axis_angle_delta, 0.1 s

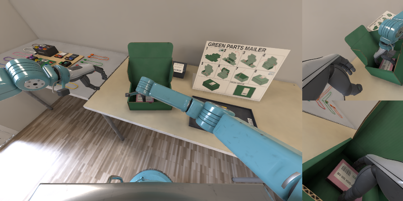R 573 40 822, 0 0 -100, 100 1 0, 89, tips 15 -5 124, 21 99 125, 4 99 125. L 521 240 993, 26 -24 -93, -83 44 -35, 42, tips 15 -19 124, 21 -75 125, 4 -75 125. Base. Head 0 52. Camera 158 0 1318, 62 0 -79, 0 -100 0

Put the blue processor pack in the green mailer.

right position: -0.6 -0.1 5.1; rotation: 0.52 -0.83 0.20 0.1; gripper: 8.9; thumb: 0.0 -0.1 0.0; index: 0.0 -0.1 0.0; middle: 0.0 0.0 0.0
left position: 0.0 0.0 0.0; thumb: 0.0 0.0 0.0; index: 0.0 0.0 0.0; middle: 0.0 0.0 0.0
base: 0.0 0.0 0.0
